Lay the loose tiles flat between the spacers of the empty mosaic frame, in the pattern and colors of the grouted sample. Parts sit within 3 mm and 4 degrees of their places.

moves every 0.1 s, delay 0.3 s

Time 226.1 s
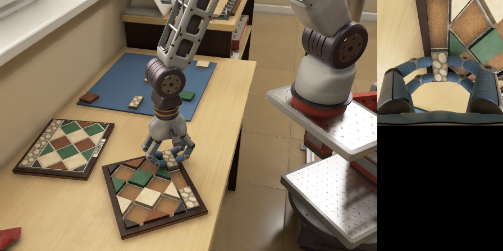C536 R486660435500600500406500465024t518480630i518520631m482520631r482480631e532517455

Rt500501500i500497499m500497499r500503499
R500501500t500501500i500499500m500499500r500501500
Rt500499500i500501500m500501500r500499500
hold
Rt500498500i500502500m500502500r500498500
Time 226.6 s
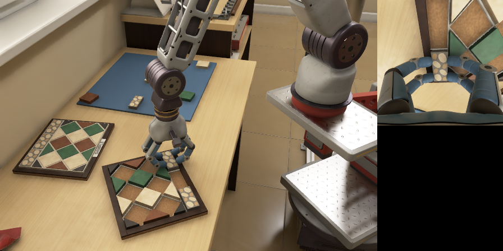C536 R486661435500600500406500465024t518480630i518520631m482520631r482480631e531518455

Rt500498500i500503500m500502500r500498500
Rt500495500i500507500m500507500r500495500
Rt500494500i500510500m500509500r500494500
Ri500509500m500509500
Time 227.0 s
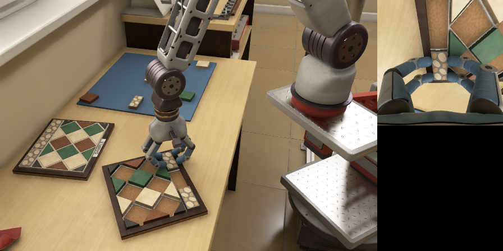C536 R486661435499600500406500465026t518478630i518520630m482521631r482479631e531518455

Ri500507500m500507500r500497500
hold
hold
R502499501i500501501
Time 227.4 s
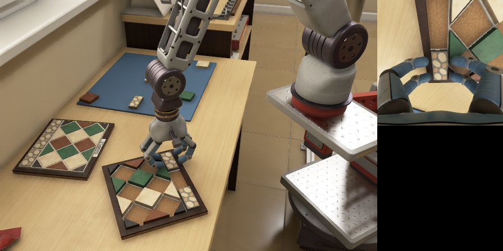C536 R486661435499600500406500465041t518472630i518529630m482529630r482473631e531518455

R505497502i500500501m500500501
R507499502i500498500m500498500
R507503502i500496500m500496500
R506503502
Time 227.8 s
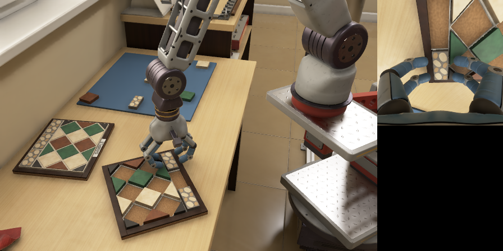C536 R486661435499600500406500465044t518472630i518532630m482532630r482472631e532518455

R503500502
R501495501
R500490502i500498500m500498500
R497484506500503500500
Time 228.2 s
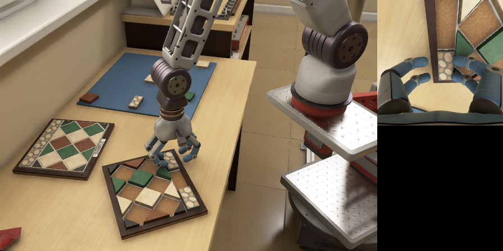C536 R489661436499600500406499465042t518472630i518530631m482530631r482472631e533517455

R493480514500506499500
R488481524500508500500
R483486536500510500500
R479492545500510500500
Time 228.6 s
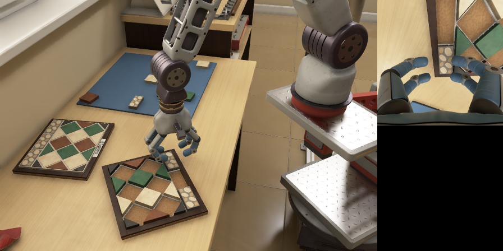C536 R488656439500600500405500468040t518472630i518528631m482528631r482472631e535514457

R477497549500509500500
R476500550500509500500
R476500550501510500500
R477500550501510500500
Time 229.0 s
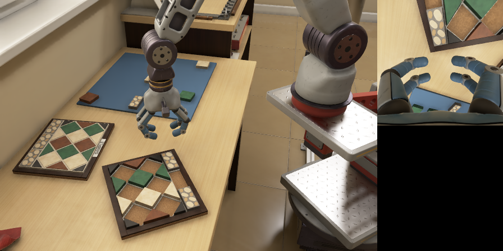C536 R480651455500600500402500481040t518472630i518528631m482528631r482472631e535511467

R477501550501509500500
R476501550500509500500
R476500550500510500500
R477501549501510500500
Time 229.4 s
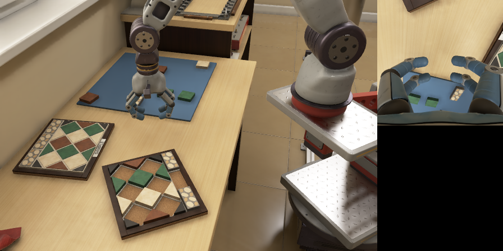C536 R470651477500600500400500496040t518472630i518528631m482528631r482472631e530514478

R478503547501509501500
R481507540501509501500
R486511531500510500500
R490513520500509500500
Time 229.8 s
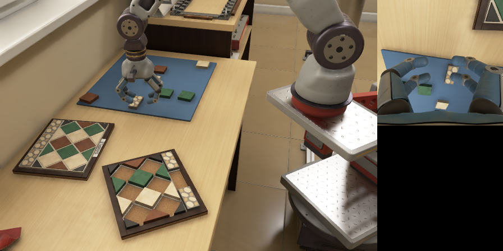C536 R460651498500600500400500510040t518472630i518528631m482528631r482472631e525519490

R495512510501506500500
R499507503501503500500
R500503500
hold
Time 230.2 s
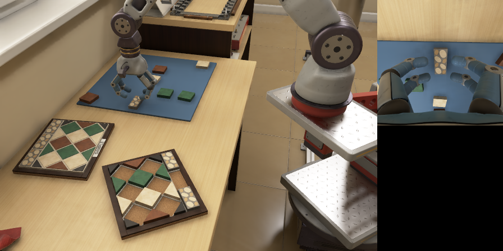C536 R455656510500600500403500523040t518472630i518528631m482528631r482472631e520525498

hold
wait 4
R500504499t500503500i500496500m500497500r500504500
R501508499t500501500i500498499m500498499r500503499
R501510500t500503499i500495498m500495498r500506498
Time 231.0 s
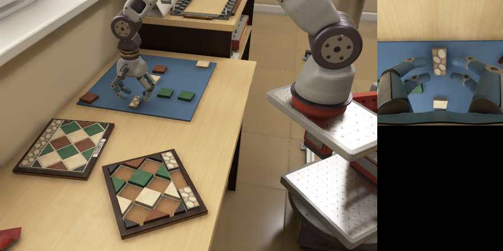C536 R455657511500600500403500525040t518472630i518528631m482528631r482472631e519526498

R501510500t500502500i500498500m500498500r500501500
R500508500t501500500i500499500r500501500
R500505500t500502499i500496499m500496499r500504499
Rt500501500i500500501m500500501r500499500
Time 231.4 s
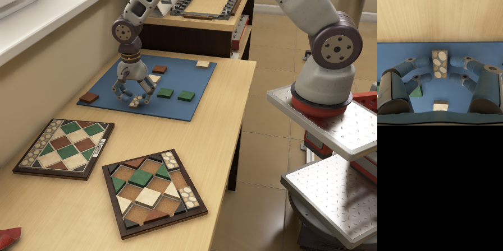C536 R455660510500600500403500525034t518474630i518524630m482524629r482477630e517527498

Ri500501501r500499501
Rm500502501
hold
Rt500502500i500498500m500498500r500502500
Rt500505500i500495500m500495500r500505500
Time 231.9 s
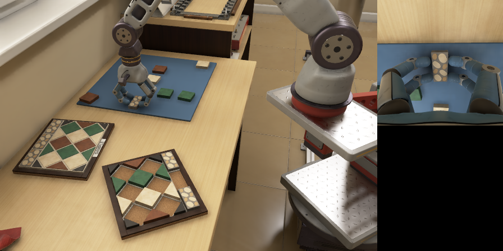C536 R455662510500600500403500525032t518476630i518523631m482523631r482477630e516529498

Rt500505500r500505500
Rt500504500i500495500m500495500r500505500
Rt500499500i500498499m500498499r500502499
Rt500501498i500495497m500495497r500505497
Rt500502498i500495497r500506497
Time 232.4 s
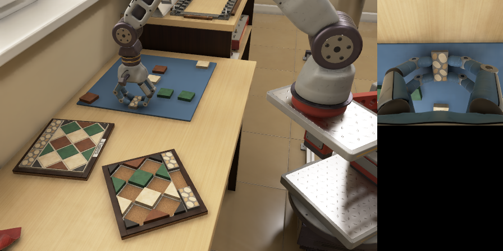C536 R455662510500600500403500525025t518480631i518521631m482521631r482479631e516529498

Rm500495498
Ri500495498
Rm500494498r500506497
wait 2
R500498500
R500495500
R500490499
R501486497
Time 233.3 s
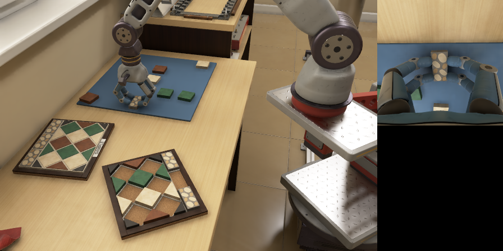C536 R455662510500600500403500525024t518479630i518519630m482520630r482480630e516529498

R504482490500497501500
R507479481500494500500
R512482469500493500500
R517489459500492500500
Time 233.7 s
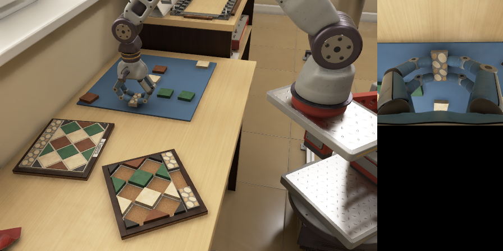C536 R455658510500600500403500525024t518479630i518519630m482520630r482480630e518526498

R519495455500492500500
R519498454500493499500
R519499453499493499500
R519500453499492500500
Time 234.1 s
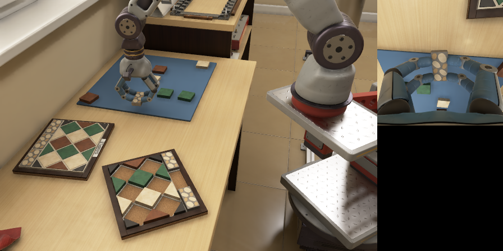C536 R460651497500600500401500515024t518479630i518519630m482520630r482480630e524519490

R519500454500492500500
R520500454500492500500
R519500454499492500500
R519500453499492500500
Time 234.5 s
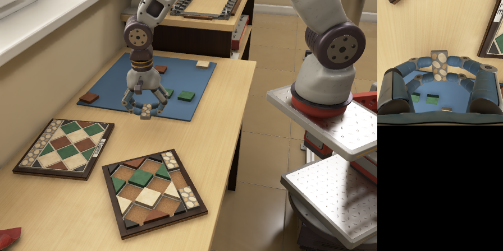C536 R467651479500600500400500505024t518479630i518519630m482520630r482480630e529515480

R519500453500493499500
R519499454500493499500
R519500454499492500500
R519500454499492500500
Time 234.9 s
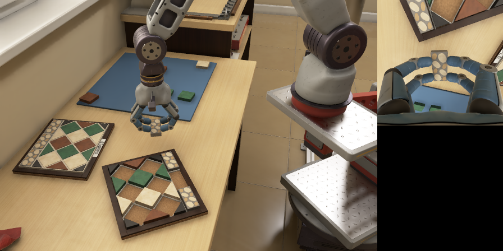C536 R477651457500600500400500491024t518479630i518519630m482520630r482480630e533513469

R519502454500492500500
R518504455500492500500m500494497
R515508463499492500500
R511511473499493500500
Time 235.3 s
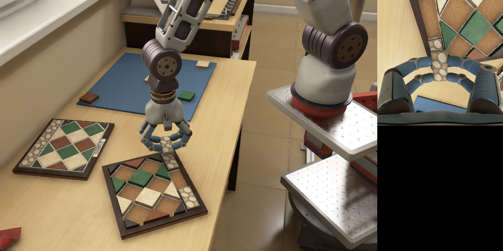C536 R485651436500600500402500480024t518479630i518519630m482520630r482480630e537512458

R506511485499494499500
R502509494500496500500
R500506499500498500500
hold
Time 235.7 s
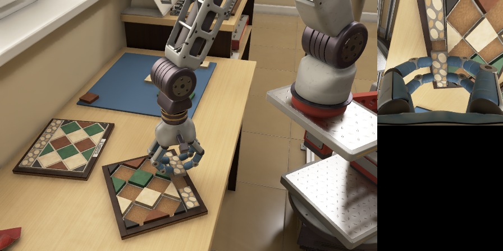C536 R491654420500600500405500469024t518479630i518519630m482520630r482480630e539515448

hold
hold
hold
hold
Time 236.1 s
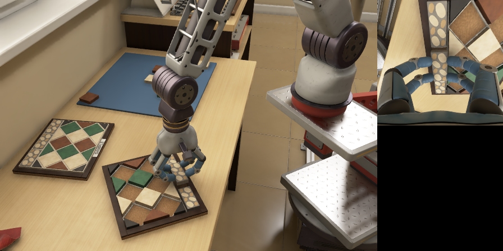C536 R492657419500600500406500465024t518479630i518519630m482520630r482480630e538516446

hold
R500503500
R500506501
R500508501500501500500
R500508500
R500507500
R500504500
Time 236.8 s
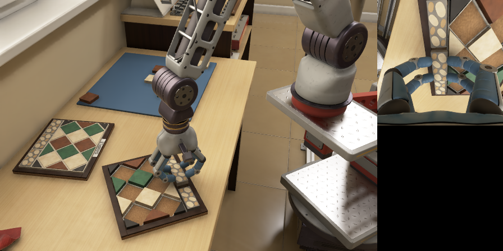C536 R492658419500600500406500465024t518479630i518519630m482520630r482480630e537517446

R500502500
hold
hold
hold
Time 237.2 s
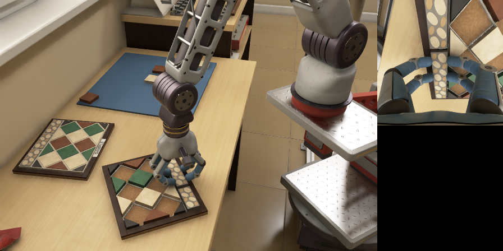C536 R492661419500600500406500466024t518479630i518519630m482520630r482480630e536519445

Rt500501500i500497499m500497499r500503499
Rt500499500i500499500m500499500r500501500
Ri500501500m500501500r500499500
Rt500499500
Rt500498500i500503500m500503500r500497500
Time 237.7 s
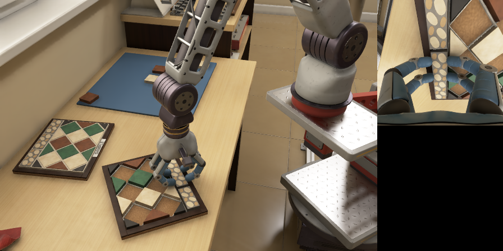C536 R492661419500600500406500466024t518479630i518519630m482520630r482480631e535519445

Rt500495500i500506500m500506500r500494500
Rt500491501i500509500m500509500r500491500
Rt500492500i500510500m500510500r500491500
Rt500495500m500507500
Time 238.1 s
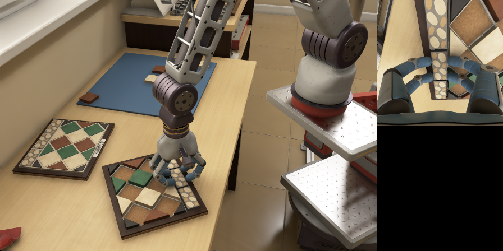C536 R492661419500600500406500466028t518477630i518521630m482521630r482478631e535519445

hold
R502500501
R506498502
R509499503
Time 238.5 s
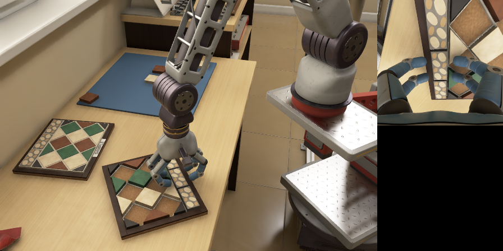C536 R492661419500600500406500466047t518468630i518531630m482531631r482469631e535519445

R509502504
R508504503
R504500501
R502495501i500500501
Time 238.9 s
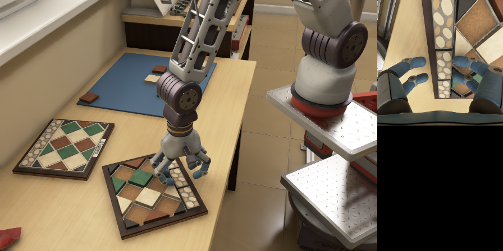C536 R494661420500600500406500466048t518468630i518532630m482532630r482468631e537517445

R500490502m500498500
R499484507500501500500m500499500
R497480515500503500500
R495481527500505500500
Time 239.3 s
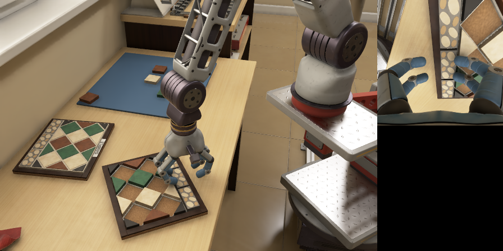C536 R496660421500600500406500466048t518468630i518533631m482533631r482468631e538517446

R493486539500505500500
R492492548500505500500
R491497552500506500500
R491499553500506500500
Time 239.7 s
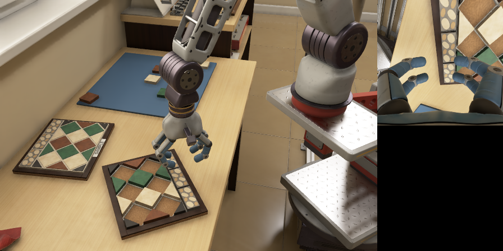C536 R494652429500600500404500471048t518468630i518532631m482532631r482468631e541511452

R491500554501505500500
R491500554501505500500
R490500553500505500500
R490500553500505500500
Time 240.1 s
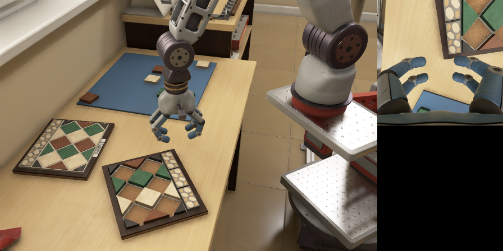C536 R491651452500600499402500479048t518468630i518532631m482532631r482468631e540508465

R491500553501505500500
R491500553501506500500
R491500554501506500500
R491500554501505500500
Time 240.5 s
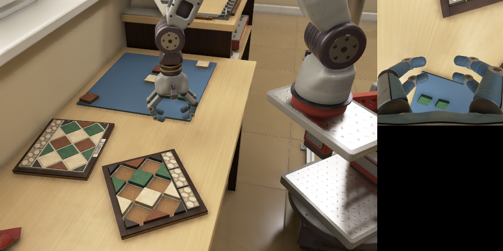C536 R487651475500600499401500486048t518468630i518532631m482532631r482468631e538508478

R491500553501505500500
R491501553501505500500
R490500553501505500500
R490500553500506500500
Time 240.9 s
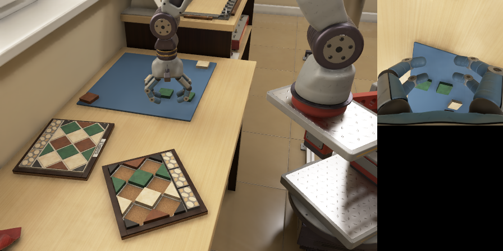C536 R483651499500600499400500494048t518468630i518532631m482532631r482468631e536509490

R491500553500506500500
R491500554501505500500
R491500554501505500500
R490500553501505500500
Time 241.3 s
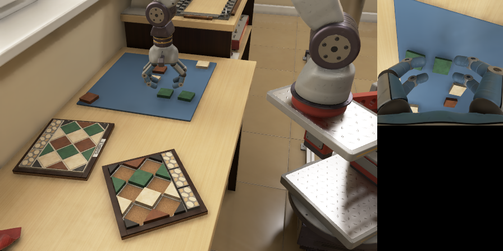C536 R480651519500600499400500501048t518468630i518532631m482532631r482468631e534513502

R490500553501505500500
R491502552500506500500
R492504551500506501500
R492507544501505501500
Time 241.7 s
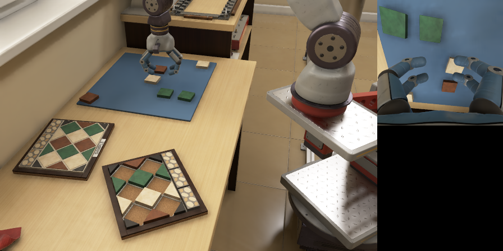C536 R475651545500600500400500510048t518468630i518532631m482532631r482468631e532518515

R494511534501505500500
R496513521501505500500
R498511511501504500500
R499507503500503500500
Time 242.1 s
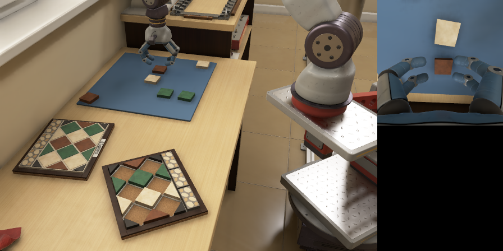C536 R472653566500600500402500518048t518468630i518532631m482532631r482468631e530525526

hold
hold
R500500500
hold
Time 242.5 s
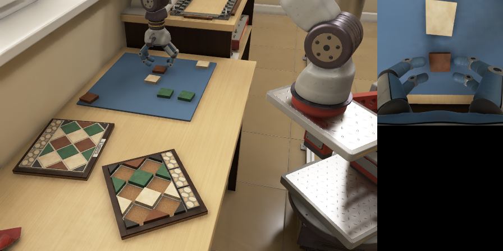C536 R471657570500600500403500524048t518468630i518532631m482532631r482468631e528530530

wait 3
R500504500
R500508500
R500510500
R500509500
R500508500
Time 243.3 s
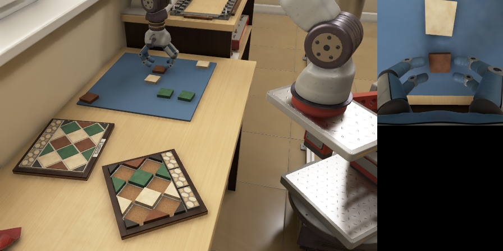C536 R471658570500600500403500524048t518468630i518532631m482532631r482468631e528531531

R500505500
R500502500
hold
hold
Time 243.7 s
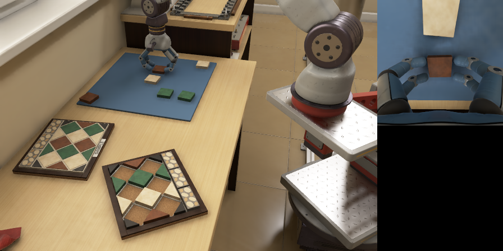C536 R471662570500600500403500524048t518468630i518532631m482532631r482468631e527533532

Rt500503500i500496500m500496500r500503500
Rt500504500i500495500m500495500r500505500
Rm500495500r500505500
Rt500501500i500495500m500495500r500505500
Rt500502500i500497499m500498499r500502499
R500501500t500504499i500494498m500495498r500506498
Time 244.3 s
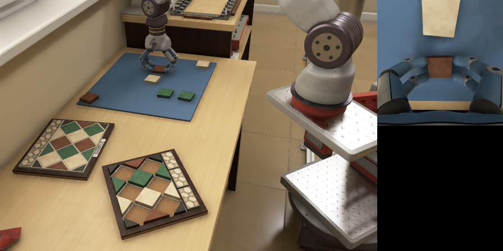C536 R471662570500600500403500524043t518470630i518530631m482529631r482470631e526533532

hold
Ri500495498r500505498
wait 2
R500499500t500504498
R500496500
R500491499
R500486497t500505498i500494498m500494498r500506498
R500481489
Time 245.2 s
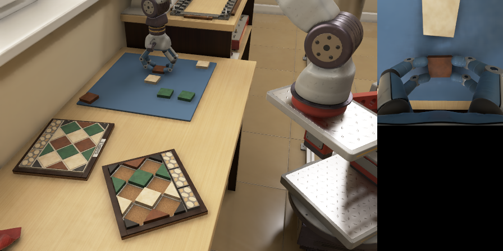C536 R471662570500600500403500524040t518471631i518528631m482528630r482472630e526533532

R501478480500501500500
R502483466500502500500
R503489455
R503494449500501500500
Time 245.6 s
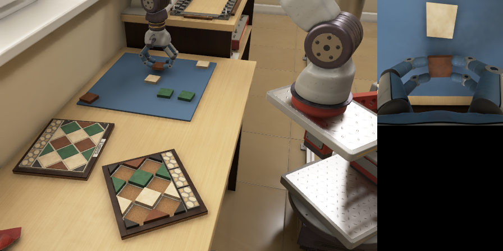C536 R471656568500600500403500524040t518472630i518528631m482527630r482473630e528529529

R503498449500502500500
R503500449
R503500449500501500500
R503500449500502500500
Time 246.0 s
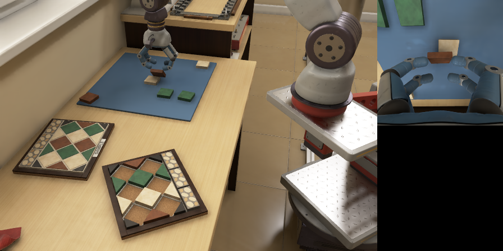C536 R472651550500600500403500526040t518472630i518528631m482522629r482478628e531521518

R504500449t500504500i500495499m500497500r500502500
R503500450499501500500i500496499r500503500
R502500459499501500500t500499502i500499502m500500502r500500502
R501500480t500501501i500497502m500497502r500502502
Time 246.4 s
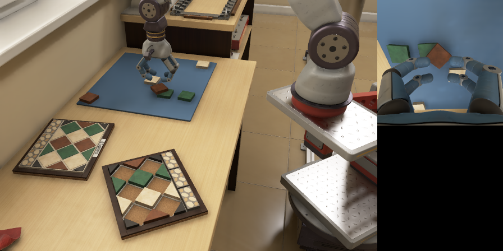C536 R473651528500600501404499529031t518476629i518523629m482522629r482478628e531516507

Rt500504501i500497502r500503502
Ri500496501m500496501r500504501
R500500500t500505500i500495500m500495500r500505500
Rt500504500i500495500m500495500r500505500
